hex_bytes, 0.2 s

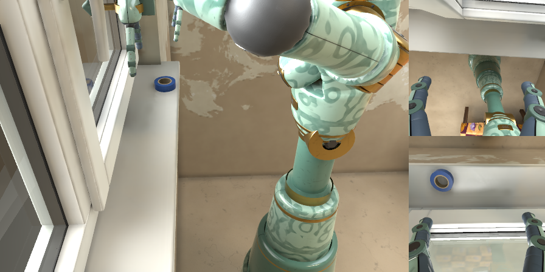R -71 340 873, -23 97 -4, 11 -2 -99, 83, tips 0 -50 96, 0 49 97. L -110 260 555, 0 100 0, -4 0 100, 83, tips 0 50 96, 0 -49 97. Camera 547, 0 60 80, 100 0 0

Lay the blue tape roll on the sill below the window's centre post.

8656A599F7D16887850008008008008008008008047FE806800800800000800800800800800800
